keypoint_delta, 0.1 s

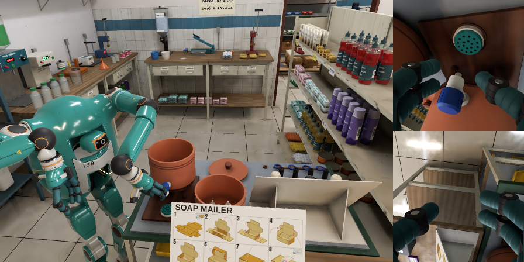R -430 593 631, 14 98 -11, -1 11 99, 42, tips 0 -29 145, 12 30 146, -12 29 146. L -185 704 793, 36 87 33, -89 22 40, 36, tips 0 27 145, 12 -27 147, -12 -27 146. Base. Camera 1666, -2 47 88, 100 4 0

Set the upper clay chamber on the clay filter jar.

R553514521506496496518497486t500502500i500498500m500498500 L527447519492514470505501490t500502500i500499500m500499500 B500500500
